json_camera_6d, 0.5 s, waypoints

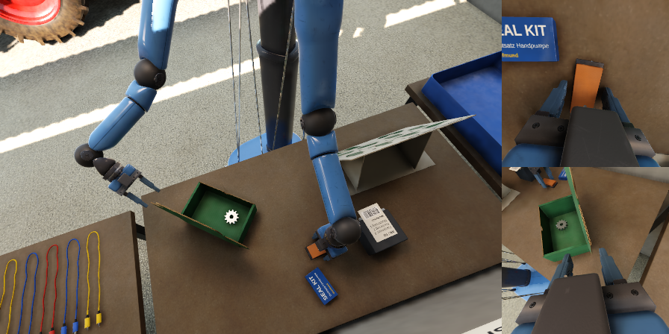R -346 102 811, 70 62 35, -53 78 -32, 52. L 253 284 840, -3 49 87, -38 -81 45, 68. Base. Camera 1717, -11 -44 -89
{"right": {"position": [-0.346, 0.102, 0.811], "rotation": [0.477, -0.040, -0.878, -0.532, 0.782, -0.324], "gripper": 0.052}, "left": {"position": [0.253, 0.284, 0.840], "rotation": [-0.924, 0.318, -0.211, -0.381, -0.809, 0.448], "gripper": 0.068}, "base": [0.000, 0.000, 0.000]}

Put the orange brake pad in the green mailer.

{"right": {"position": [-0.346, 0.102, 0.811], "rotation": [0.477, -0.040, -0.878, -0.532, 0.782, -0.324], "gripper": 0.052}, "left": {"position": [0.254, 0.284, 0.839], "rotation": [-0.924, 0.319, -0.211, -0.382, -0.808, 0.448], "gripper": 0.014}, "base": [0.000, 0.000, 0.000]}
